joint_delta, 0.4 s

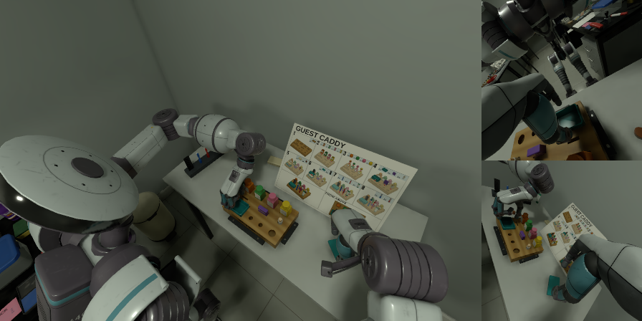R joints 147 101 -84 125 108 -78 -7, 497 -457 1035, -1 0 -100, 83 56 -1, 32, tips 22 21 153, 21 95 155, 9 54 93. L joints 121 21 -82 109 125 -96 -85, 498 -68 886, 0 0 -100, 100 6 0, 39, tips 21 -17 153, 21 -98 154, 9 -54 93. Torso joints 279. Camera 221 -454 1634, 45 50 -74, 63 -76 -13

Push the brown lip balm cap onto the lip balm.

R501500502499501498500501t500500500i500500500m500500500 L503657509537485624663485t500491500i501510500m500500500 T498
